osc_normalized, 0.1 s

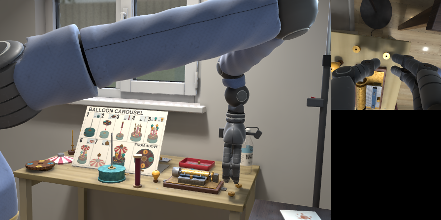R 756 -487 72, 1 1 -100, -99 -17 -1, 24, tips 0 -24 176, 15 22 178, -15 22 178. Camera -418 -803 446, 89 43 -14, 43 -90 2

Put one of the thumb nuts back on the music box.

[0.000, 0.000, -0.033, 0.000, 0.000, 0.000, 0.68, 0.000, 0.000, 0.000, 0.000, 0.000, 0.000, 0.000, 0.000, 0.000]
